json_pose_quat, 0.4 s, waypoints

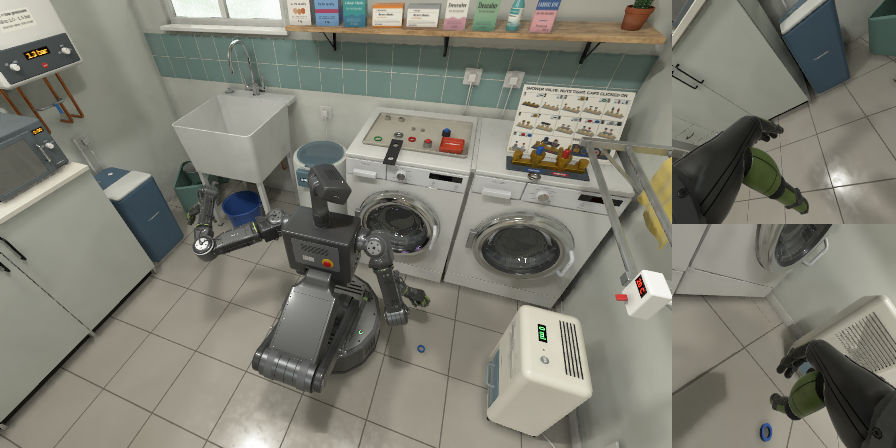R 193 -431 206, -9 -30 -95, 25 -93 27, 31, tips 15 24 124, 23 69 125, 6 70 125, -10 40 66, -21 39 59. L 75 698 618, 0 -1 -100, 24 -97 1, 96, tips 15 12 123, 21 -106 124, 4 -106 125, -13 -107 122, -28 -104 102. Base. Camera -820 -409 1700, 67 28 -68, 34 -94 -5
{"right": {"position": [0.193, -0.431, 0.206], "rotation": [0.148, 0.980, 0.120, -0.065], "gripper": 0.031, "thumb": [0.015, 0.024, 0.124], "index": [0.023, 0.069, 0.125], "middle": [0.006, 0.070, 0.125], "ring": [-0.010, 0.040, 0.066], "little": [-0.021, 0.039, 0.059]}, "left": {"position": [0.075, 0.698, 0.618], "rotation": [0.005, 0.993, 0.121, 0.001], "gripper": 0.096, "thumb": [0.015, 0.012, 0.123], "index": [0.021, -0.106, 0.124], "middle": [0.004, -0.106, 0.125], "ring": [-0.013, -0.107, 0.122], "little": [-0.028, -0.104, 0.102]}, "base": [0.000, 0.000, 0.000]}

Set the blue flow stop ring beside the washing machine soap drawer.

{"right": {"position": [0.079, -0.477, 0.103], "rotation": [0.014, 1.000, -0.020, -0.014], "gripper": 0.030, "index": [0.024, 0.069, 0.125], "ring": [-0.010, 0.040, 0.065], "little": [-0.021, 0.040, 0.059]}, "left": {"position": [0.076, 0.698, 0.618], "rotation": [0.004, 0.993, 0.121, 0.001]}}
